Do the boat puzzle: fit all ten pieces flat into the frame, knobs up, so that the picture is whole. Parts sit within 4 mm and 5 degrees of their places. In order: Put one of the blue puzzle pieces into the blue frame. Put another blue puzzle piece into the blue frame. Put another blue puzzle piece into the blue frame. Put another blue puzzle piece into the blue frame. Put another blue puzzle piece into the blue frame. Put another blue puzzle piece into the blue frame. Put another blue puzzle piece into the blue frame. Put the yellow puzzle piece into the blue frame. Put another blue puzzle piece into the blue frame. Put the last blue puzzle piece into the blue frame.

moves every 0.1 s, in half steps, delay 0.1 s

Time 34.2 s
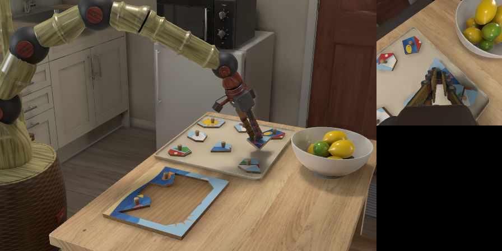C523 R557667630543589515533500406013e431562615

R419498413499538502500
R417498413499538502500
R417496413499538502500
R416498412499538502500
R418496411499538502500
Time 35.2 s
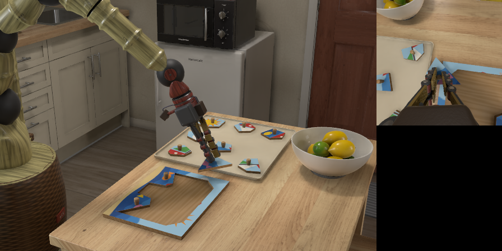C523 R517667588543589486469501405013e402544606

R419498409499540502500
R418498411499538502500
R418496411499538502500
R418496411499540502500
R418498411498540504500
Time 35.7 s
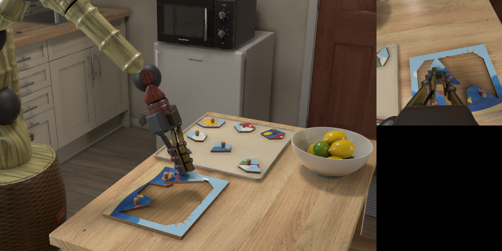C523 R496667566536589474440501420013e390541603

R422502412496540503500
R425506416497540501500
R435510427497540501500
R446510441499538502500
R462508458499532502500
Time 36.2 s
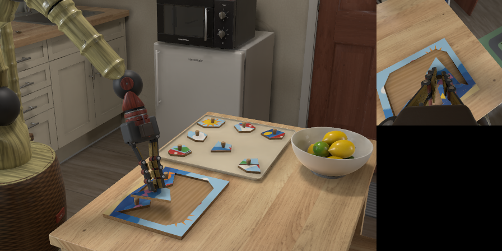C523 R477668546525589463416501445013e383541600

R475506473499524502500
R488502488
R495498496498506499500
hold
R497498501500500500500
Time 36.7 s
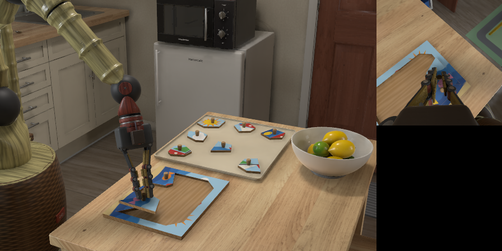C523 R472670539518590459408500461013e384542599

R497498501
hold
hold
R496506498500498496500
R496516498502494492500
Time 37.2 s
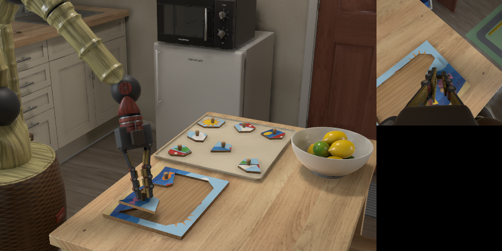C523 R471670540518589459408500461013e384542599

R496524500
R498522499
R498520499
R498514499
R497510501
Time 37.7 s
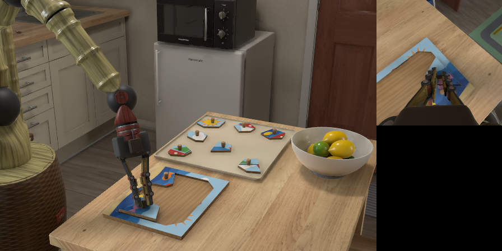C523 R471676539521589460409503458013e385544598

R497506501
R496504500
R494502499
hold
R494500499
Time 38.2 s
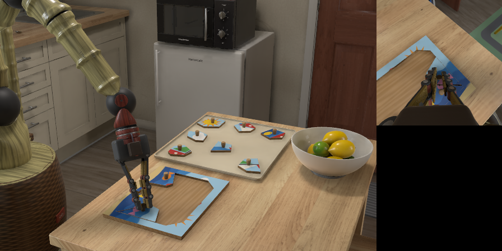C523 R471678539522589460409504458013e385545597

hold
hold
R496500500
R493500501
hold
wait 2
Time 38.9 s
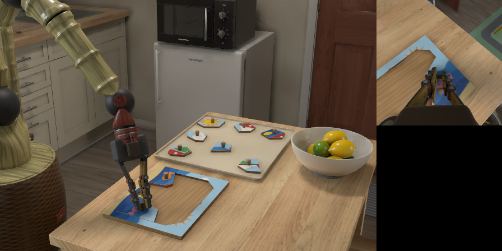C523 R470678540522589460409504458013e385545597

hold
hold
R496500500500500500513
hold
hold
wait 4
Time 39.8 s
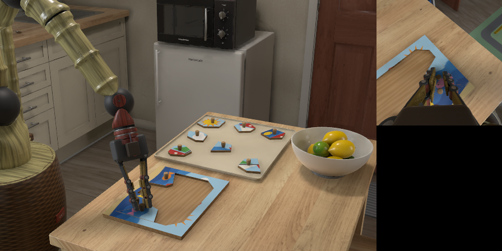C523 R470678540522589460409504458023e384545597

hold
hold
hold
R498486499
R500474500500498500500
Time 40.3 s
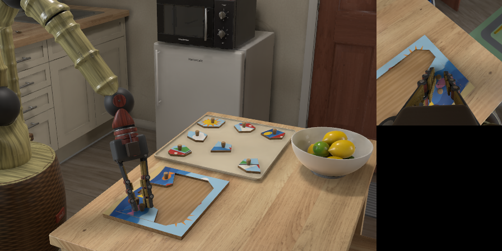C523 R470678540522589460409504458025e385545597

R506460507500492500500
R508456517499482502500
R518456533499472502500
R526464548502466501500
R538478564502462501500
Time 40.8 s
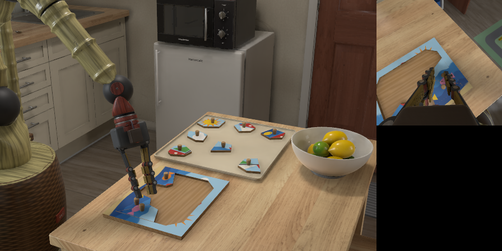C523 R472669544527589463416503446026e380541600

R547490575502460501500
R549498583500458500500
R552498586500460500500
R550498590502460501500
R553498589502460501500
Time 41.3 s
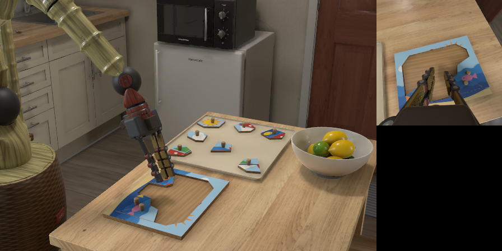C523 R485668564536589474439502421026e382538603

R553498589502458501500
R553498589500458500500
R551498588503460499500
R550498590503460499500
R553496589503460499500
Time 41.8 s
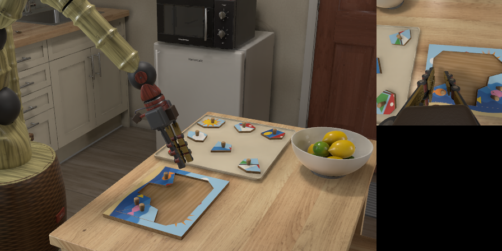C523 R498668586542590488469501405026e389538606

R553496589500458500500
R551496588500458500500
R550498590503458499500
R550498590503460499500
R551496588503460499500
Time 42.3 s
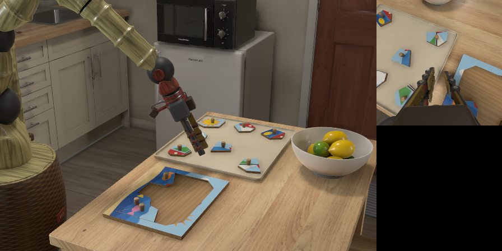C523 R512668608543590502504501400026e398541609

R551496588501460498500
R551496588501458498500
R550500586500458500500
R548504582502460501500
R540510570503460499500
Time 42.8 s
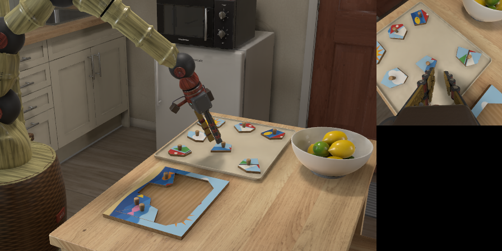C523 R525668630539591516538500408026e409547614

R533510557501460498500
R522508539501466498500
R512504526501476498500
R504502511503486499500
R500498504
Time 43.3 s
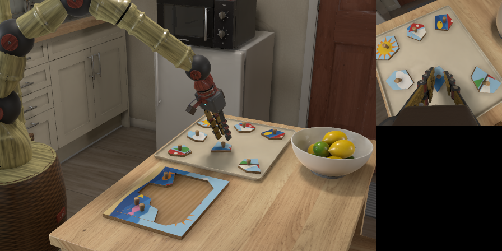C523 R532671641533591526562500422026e419553616

hold
hold
hold
R497506496
R497516496
R497522496
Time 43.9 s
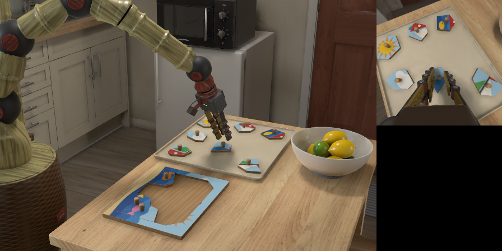C523 R532672641533590527563500422026e420554616

R498520499501500498500
R498516499
R496512498500500500474
R498506499500500500500
hold
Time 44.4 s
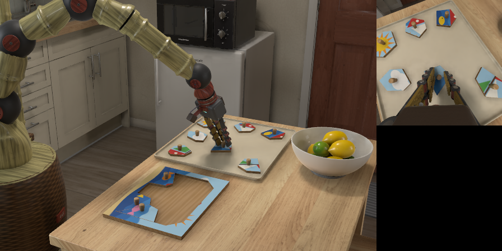C523 R532678641533590527563500423026e422556616

hold
R496498498
hold
hold
hold
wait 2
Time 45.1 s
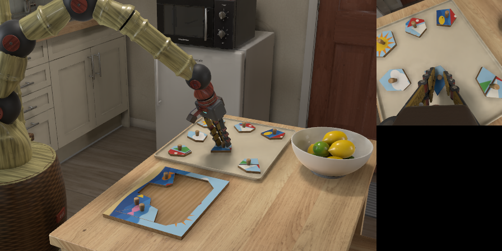C523 R532678641533590527563500422020e422557616

hold
R498484499
R499470497500502500500
R496456494501508498500
R493452488500516500500
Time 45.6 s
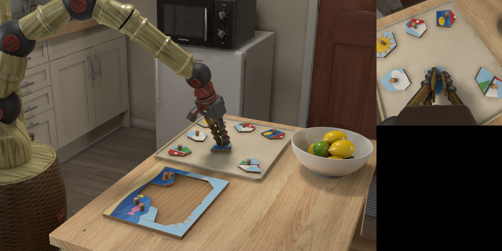C523 R532676641533590527563500422013e421556616

R486454478500528500500
R481462469500536500500
R475478459500538500500
R472490451499538502500
R468496445499540502500
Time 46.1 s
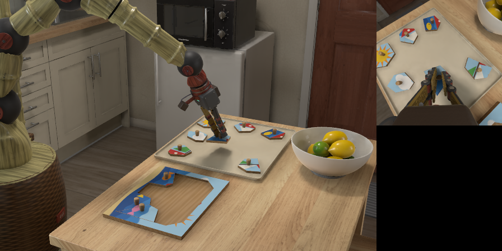C523 R529667636539590519543501410013e412549616

R466496444497540501500
R465496444498540499500
R465496442498540499500
R465498442499540502500
R465498442499538502500
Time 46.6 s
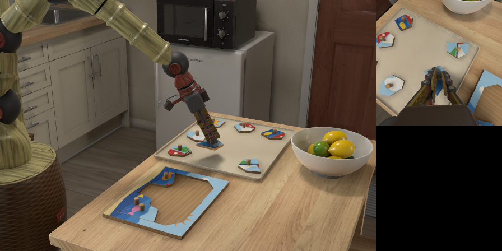C523 R521667622544590505509500400013e405544614

R467498443499540502500
R465496442499540502500
R467494443498540499500
R465496442498540499500
R465498442500540500500
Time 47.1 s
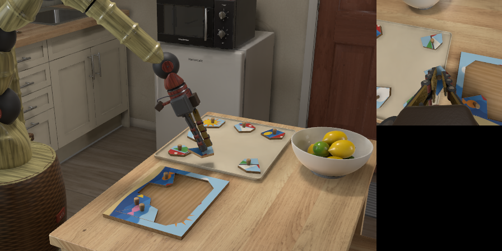C523 R513667608542590490476501403013e399542612

R467496443499540502500
R465496442499540502500
R467496443497540501500
R466502444500540500500
R469506448500540500500
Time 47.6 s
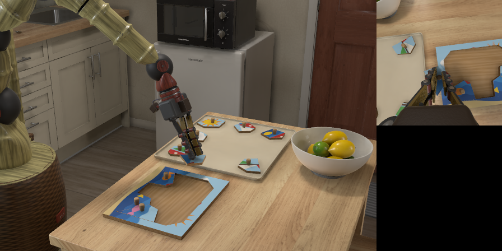C523 R504667594536590477444500417013e395541611

R473510454499538502500
R478510461497538501500
R484508473498532499500
R488506483500524500500
R493502492500514500500
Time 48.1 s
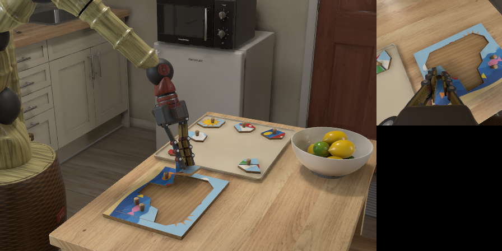C523 R499670583526590466420500439013e397543610

hold
hold
hold
R496506498
R496516498
